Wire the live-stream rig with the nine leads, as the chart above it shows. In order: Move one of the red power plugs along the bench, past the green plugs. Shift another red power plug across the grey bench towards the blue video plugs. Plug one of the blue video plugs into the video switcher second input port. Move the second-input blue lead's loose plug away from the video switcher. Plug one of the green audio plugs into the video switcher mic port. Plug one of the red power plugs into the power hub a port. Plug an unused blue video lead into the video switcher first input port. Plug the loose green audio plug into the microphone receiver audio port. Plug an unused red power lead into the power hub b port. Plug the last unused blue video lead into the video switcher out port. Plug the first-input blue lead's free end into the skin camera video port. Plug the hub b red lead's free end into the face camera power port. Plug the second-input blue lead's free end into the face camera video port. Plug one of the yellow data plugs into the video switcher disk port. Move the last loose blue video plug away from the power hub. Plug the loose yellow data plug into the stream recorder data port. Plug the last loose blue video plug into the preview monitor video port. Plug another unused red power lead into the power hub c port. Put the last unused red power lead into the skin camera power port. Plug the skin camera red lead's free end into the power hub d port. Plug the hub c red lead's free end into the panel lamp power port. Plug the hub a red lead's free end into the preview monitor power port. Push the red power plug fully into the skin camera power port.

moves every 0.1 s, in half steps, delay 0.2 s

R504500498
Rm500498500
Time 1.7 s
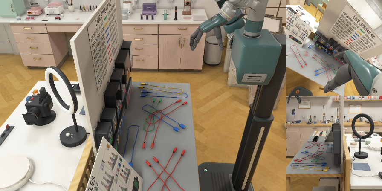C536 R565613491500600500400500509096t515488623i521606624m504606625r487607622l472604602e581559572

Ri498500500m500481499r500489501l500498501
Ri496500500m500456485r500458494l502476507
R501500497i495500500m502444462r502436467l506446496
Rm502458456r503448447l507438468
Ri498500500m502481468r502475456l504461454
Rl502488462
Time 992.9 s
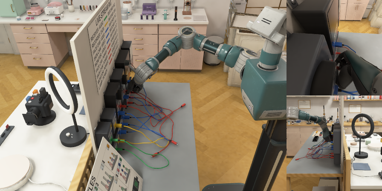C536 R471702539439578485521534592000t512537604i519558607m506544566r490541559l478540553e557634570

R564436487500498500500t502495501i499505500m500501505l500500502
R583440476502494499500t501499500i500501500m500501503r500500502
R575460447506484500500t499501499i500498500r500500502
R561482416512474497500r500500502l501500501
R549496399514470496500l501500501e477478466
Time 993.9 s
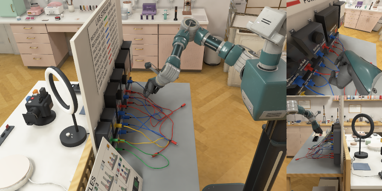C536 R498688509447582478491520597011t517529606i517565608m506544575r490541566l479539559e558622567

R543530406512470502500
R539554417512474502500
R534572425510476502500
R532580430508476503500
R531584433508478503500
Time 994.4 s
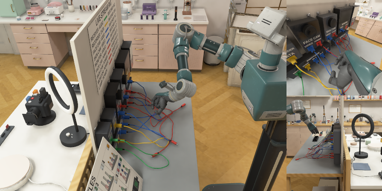C536 R509696485452584474465509593011t517529606i517565608m506544575r490541566l479539560e548622549

R531584435508480503500
R529582438508482503500
R522578443505482502500e483576449
R508570458503488503500e489572463
R498560475503494501500e494556476
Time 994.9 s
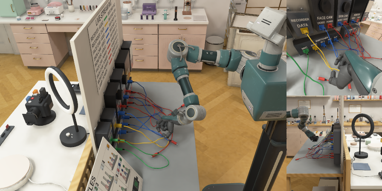C536 R517719468455585471448501585011t517529606i517565608m506544575r490541566l479539560e540635529

R495534489e498528490
Re500510500
R502498499
hold
R498502496500502500500
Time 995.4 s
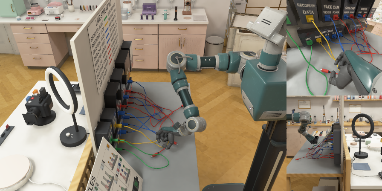C536 R516729463456585470444500583011t517529606i517565608m506544575r490541566l479539560e538647523

R486518486500510500500
R475536476500516500500
R471548473500518500500
R476552478500516500500
R486544488
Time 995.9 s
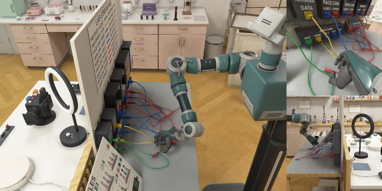C536 R512734460454585474451500587011t517529606i517565608m506544575r490541566l479539560e538651520

R497534497
R502518499
R504508498500500500500
R502506499
Rt499500501r500499501
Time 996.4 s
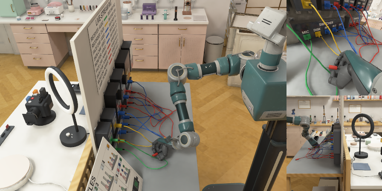C536 R509742458452585477456500590011t518529606i517565608m506544575r490541566l479539560e539659514

Rl500499500
hold
Rt498500501
hold
hold
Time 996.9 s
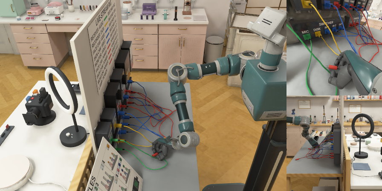C536 R509742458453585477456500590011t518529606i517565608m506544575r490540566l479539560e539659514

hold
Rl501500500
Rt497500501r500501500
hold
Rr500501499
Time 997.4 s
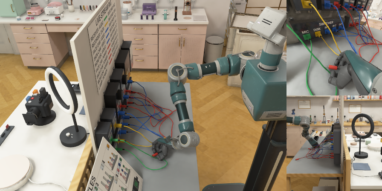C536 R509742458453585476456500590011t518529606i517565608m506544575r490540567l479539560e539659514

Rl500500499
hold
hold
hold
Rr500500501
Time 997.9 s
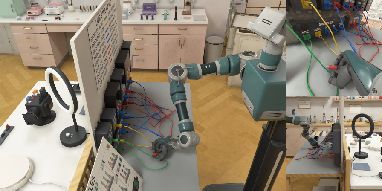C536 R509742458453585476456500590011t518529606i517565608m506544575r490541566l479539559e539659514

hold
Rr500499501l499500500
hold
hold
Rt497500501
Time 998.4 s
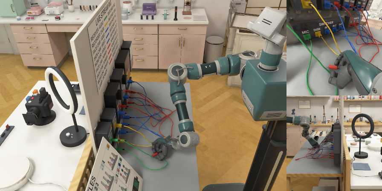C536 R509742458453585476456500590011t518529606i517565608m506544575r490540566l479539559e539659514

hold
Rr500501500l501501500
hold
hold
hold
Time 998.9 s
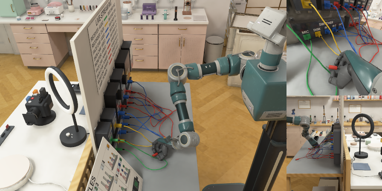C536 R509742458453585476456500590010t518529607i517565608m506544575r490540566l479539559e539659514

Rr500500499
Rl500499501
hold
hold
Rt497500500
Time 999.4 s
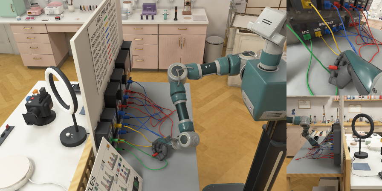C536 R509742458453585476456500590010t518529607i517565608m506544575r490540566l479539560e539659514

R502504499500500504500t499505500i501495500
R500500500496500510500t500505500
R500498500494500511500
Ri500495500
Ri500495500
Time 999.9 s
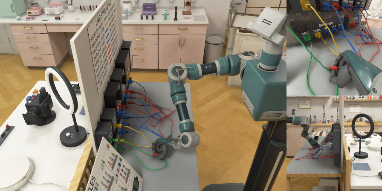C536 R509742458449583475456500590004t517533607i518561608m506544575r490540566l479539560e539659514

Rt500501500i500495500
Rt500502498i501496498m500500499l500500499
Rt502515492i503485491m500500497r500500498l500501498
Rt503524483i505477482r500500497l500500497
Rt504528480i506474479m500500497l501500497
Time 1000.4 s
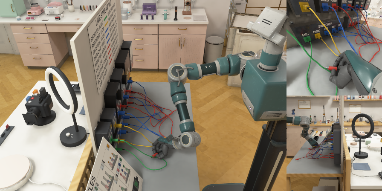C536 R509742458448582475456500590002t517534606i518558608m506544574r490540565l479539559e539659514

R501500497m500500497r500500497l501500497
R501498497i506474478m500500497r500500497
R501496497t504527479i507473477m500500497l500500498
R503490497t504528479i507472477m500500497r500500497l500500498
R504480498t503527480i506473478m500500497l500500498
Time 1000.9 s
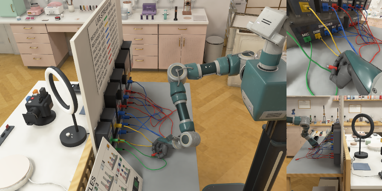C536 R509742459448582474456500590000t518536606i518558609m507544570r490540561l479539556e539659515

R502464499501500502500t503523484i506476482m500500497r500501497l500501498
R502462499t502519487i505478485m500500497r500501497l500501498
R502476499t501515491i504482489m500500497l500501498
R502494499t501514491i504483490m500500497r499501498l500501498
Rm500501498
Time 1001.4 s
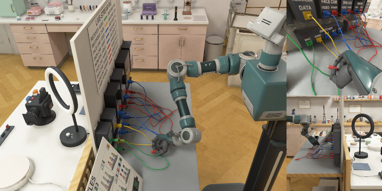C536 R509735458448581474456500590000t518536607i518558609m507544565r491541557l479540552e538655516

hold
Rt501515491m500501500r500502500l500501500
R507484501
R513462505500502500500
R534452520501508497500
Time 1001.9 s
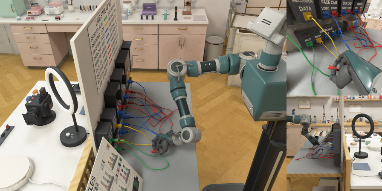C536 R509735458448581474456500590001t518535607i518557610m507545562r490542556l478541551e538654516

R560458536502514495500
R575464551503518492500t501517489i504482488
R577468561503520492500t502520487i505480485
R564470575501522493500t502523485i505478483
R546470585500524494500t503525482i506475480
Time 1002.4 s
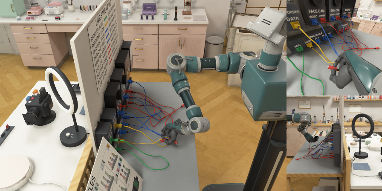C536 R522724468449584481465500594001t518535607i518557610m507545562r490543556l478542551e538649521

R530470594499526492500t504528479i507473477e511424552
R523470597498526494500t504529477i507472475e516390543
R519470598498526494500e525410561
R515474600498524494500e533450590
R504480604497522497500t503528478e542470606
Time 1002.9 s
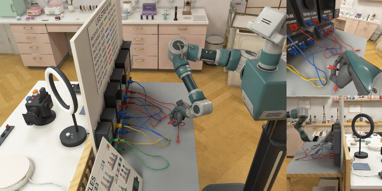C536 R532716492450586490486503599000t518536607i518557610m507545562r490543556l478542551e541636535

R497488603495518498500t503524482i506475480r500501499e553488617
R488492602495514498500t502521486i505478484m500501498r499501498l500501499e564500618
R483496600496510500500t501517489i504482487e573500613
R481498601496510502500t501515491i504484489m500500499r500500499e581508607
R481500601494510500500t501517489i504482487m500500501l500499500e593526604
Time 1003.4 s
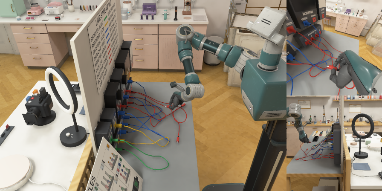C536 R531712520452588494503508600001t518536607i518557610m507546561r490544555l478543550e553629563

R479500602494510500500t501515491i504484489r500500501e602544600
R479500602494510502500m500500501l501499501e606552588
R476504599494508502500t501517489i504482487e604554574
R472510598494506500500t501516490i504483488e595542556
R466518594492504501500t501519488i504481486e580530541
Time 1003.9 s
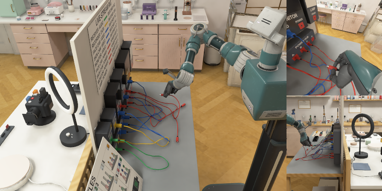C536 R524713548451587493512514598001t518535607i518557610m507546562r490544555l478542550e578636589

R460524590488502503500t502521486i505479484e563528526
R459530589488500503500t503524483i506476481
R456528587486500504500t503526480i506474478m500500501
R454510582486498504500t503529478i507472476
R455490575484498504500i507472475
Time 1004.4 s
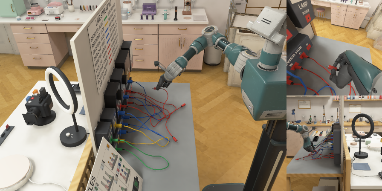C536 R514719573450585486513524596001t518535607i518557610m507546562r490544555l478542551e597645599

R455504564484496504500
R453540554484494504500t504528477
R447560539488494503500
R439556519
R441538505
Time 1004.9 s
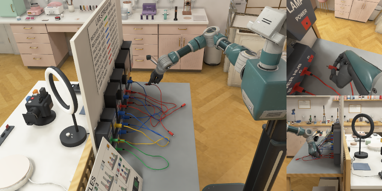C536 R501724591448581472509538592001t518536607i518558610m507546563r490544555l478542551e600646600

R450522499e441502477
R469508498e462500481
Rt503524482i506474479m500500499e482500492
R501498497t502520486i505478483m500500498r500501498l500501499
Rt501516489i504481487
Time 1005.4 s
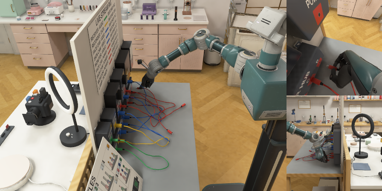C536 R488732593448580470508539592000t518536607i518558610m507546563r490544555l478542551e585647594

Rt501514491i504483489r500500499
Rm500500501r500499500
R497498499501500502500
R486500504501500508500
R476500506501500513500i504484489r500500501l501499501
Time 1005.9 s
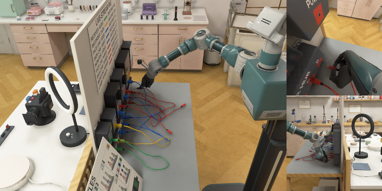C536 R488732593448580471508539592001t518535608i518557610m507546561r490544554l478543550e585647594

R474500504
R478498500
R484498498
R491496499
R496494500
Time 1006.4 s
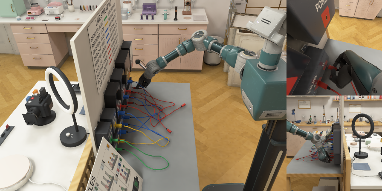C536 R482732594444577471506539592001t518535607i518557610m507546562r490543556l478542550e582649593

R497492499t501516490
R497490497t502519488i505481486
R494490496t502521486i505479484
R490492496501502502500t503524483i506476481
R486494493t504526480i507474478
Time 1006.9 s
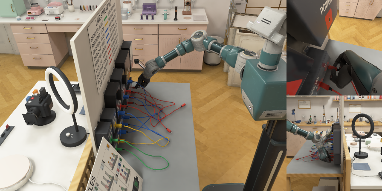C536 R480731594444577471506539592001t518535607i518557610m507546562r490543556l478542550e581649592

Rt505528478i507473476
Ri507472475
hold
hold
hold
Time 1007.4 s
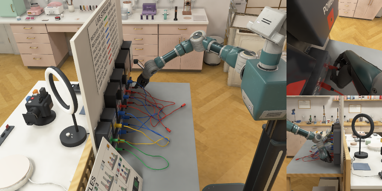C536 R479731594443578472507539592000t517536607i518557610m507546562r490543556l478542550e579649591

hold
R489492494
R484490492500500504500
R479490491
R476490490
R474488489
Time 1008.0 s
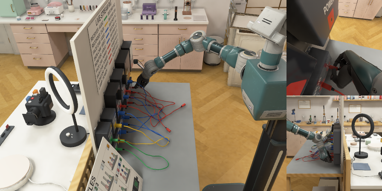C536 R479731594443577472508539592000t516537606i518558610m507546562r490543556l478542550e579649591

R472488490
R478488490
hold
hold
R491494495t504514492i504482490
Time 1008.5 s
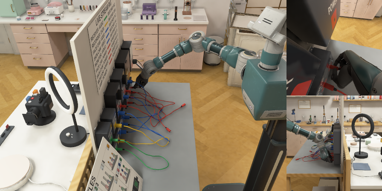C536 R477731594443577473508539592000t515538605i518559610m507546562r490543556l478542550e577649590

R502498499t501500500i500499500
R502498499t500499500i500501500
R503494497t500498500i500502500
R515472494t500498500i500502500
R536446492t500497500i500502500
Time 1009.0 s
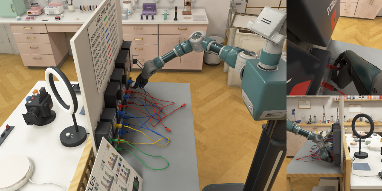C536 R477731594442576472507539592001t515537606i518560610m507546562r490543556l478542550e578649590

R559428486501496502500t501492500i500506498m500499504r500498504l500499503
R576426479502492499500i499505498m500499506
R565422464504484498500t502495500i500503498r500498507l501498506
R548418448504476500500t502498501i500499499m500500506r500500504l501499503
R535418433506468500500m500500505r500500504l500500502
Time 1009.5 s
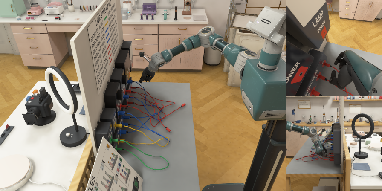C536 R490716591443577470503538592012t516529606i517567608m507544567r490541559l478541553e592645597

R531418429506464500500m500499505r500500502l500500502
R529424425506462500500m500499503r500500502
R531432424506462500500r500500502
R532446422507460501500m500500501l500500502
R532460422508460503500r500499501
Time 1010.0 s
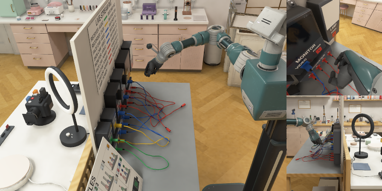C536 R498697575452578461478533592012t517528607i517566608m507544573r490541564l478540557e604644601

R531478422506460504500r500499501
R531492422505462502500
R532504422506462504500
R532512422506460504500e506498500
R531522422506460504500e502498499
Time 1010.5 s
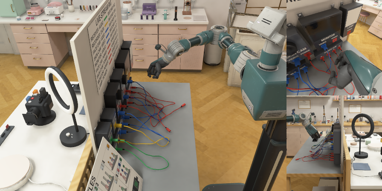C536 R508688552468581451444525579012t517528607i517566608m507543574r490540566l478540559e608645602

R531534422506460504500e497498499
R531552424505462507500
R530566427505464507500
R529578429504464505500
R526580433502464506500
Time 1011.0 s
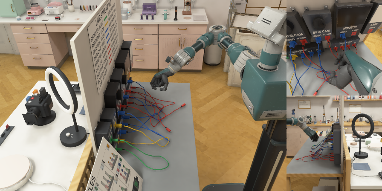C536 R517698532482582446418518555012t517528607i517566608m507543574r490540566l478540559e606644602

R525576440503462507500
R522568448503462507500
R517552458503462507500
R512538467503462507500
R507522480501462508500e494508496
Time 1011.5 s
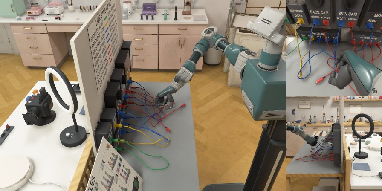C536 R523718517497584445404512524012t517528607i517566608m507544574r490540566l478540559e597647599

R506512489500460506500e503506501
R503502497500462506500
R501500497500462506500e496494500
R502502495499462509500
R503508492499464507500e488500496
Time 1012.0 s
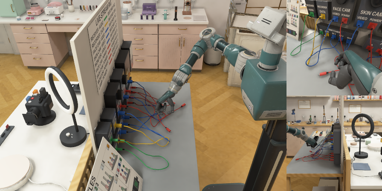C536 R525723513510584447401505489012t517528607i517566608m507544574r490540566l478540559e595648598

R504522488499474507500e484508494
R508536482500484504500e481520491
R509528485e486518493
R505512491e497510499
Re500502500
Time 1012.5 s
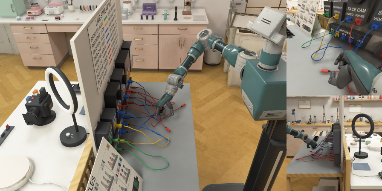C536 R525727512517585450406500467012t517528607i517566608m507544574r490540566l478540559e591649597

hold
R503498497
R504502494
R509516479500496500500
R512534462500492500500
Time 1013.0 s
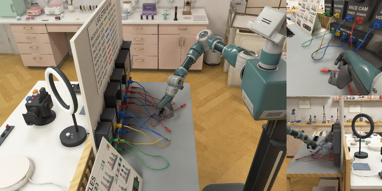C536 R526729511517585450406500466012t517528607i517566608m507544574r490540566l478540559e590650596

R513546458500490500500
R511548463500492500500e468532481
R510544478e481532486
R507534491500498500500e490524491
R503518497e493512494
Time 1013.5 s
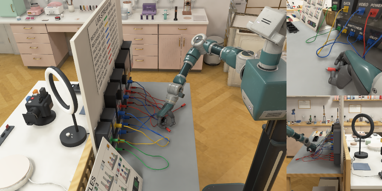C536 R528739503521585451408500460012t517528607i517566608m507544574r490540566l478540559e583654593

Rl501499501e497502499
hold
hold
hold
Rt499501500
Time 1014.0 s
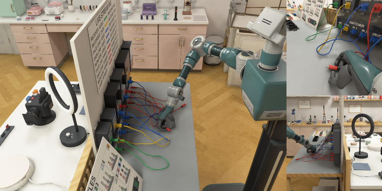C536 R528742503521585451409500460012t518528607i518565608m507544574r490540566l479539560e581657592

hold
hold
R505500496494500496500t500505500i501495501e507512501
R506496493489500494500e513514505
R506496493490500496500i500495500e510512504
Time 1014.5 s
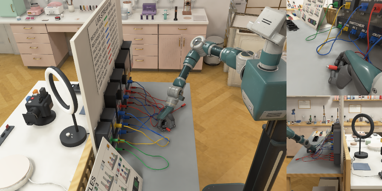C536 R528742503521585451409500460011t518528607i518565608m507544574r490540566l479539560e581657592

Rt500502500i500494500e505508502
Ri500494500
Rt500502500i501494500
Rt500504497i501494496l500501499
Rt502517491i504484489m500500497r500500498l500501498
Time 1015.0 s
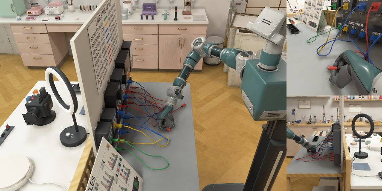C536 R528741503523581447408500460003t517533607i518558609m507544574r490540566l479539560e583659592

Rt504527482i506476480r500500497l500500497
Rt504528480i506475479m500500497r500500497l500500497
R505498496m500500497r500500497
R505494496t504527480i507474479m500500497r500500497l501501498
R505490496t503524484i506476482m500500497r500500497l501501498e510506504
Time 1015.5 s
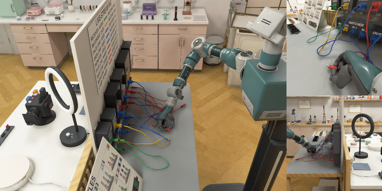C536 R528742503523581447408500460000t518535606i519556608m507544571r490540563l479539556e583659592

R503484497t502520487i505479485m500500497r500500497l501501498e513506505
R503470497t501516490i504482489m500500497r500500497l500500498
R502458495t501513492i503485491m500500497l500500498
R502470495m500500497r500501497l500500498
R503488497
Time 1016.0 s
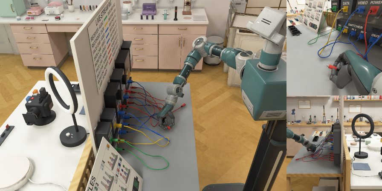C536 R528737503523581446408500460000t518535607i518556609m507544566r491540559l479540553e585659593

hold
Rt501515491i503484490m500501499r499501499l500501499
Rr499502499
Ri503484489
Rl500501500
